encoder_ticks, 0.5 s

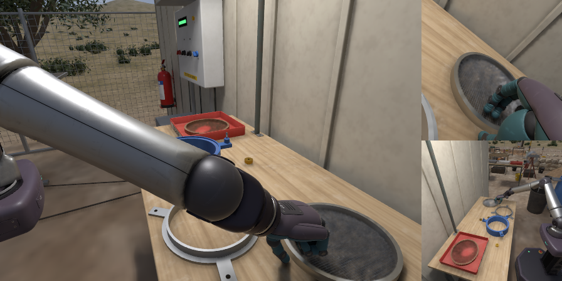R joints 75 55 32 73 22 23 -67, 525 -493 820, 20 -5 -98, 95 -24 20, 26, tips 15 26 125, 24 68 125, 7 67 125, -10 41 66, -22 40 59. Torso joints 556. Base. Camera 243 -674 1162, 50 77 -39, 83 -56 -4
2900,2675,2417,2874,2299,2312,1289,26,15,26,125,24,68,125,7,67,125,-10,41,66,-22,40,59,556,0,0,2048

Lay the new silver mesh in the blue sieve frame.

2899,2677,2417,2873,2299,2312,1289,14,15,34,125,24,62,125,7,60,125,-10,40,65,-21,40,59,556,0,0,2048
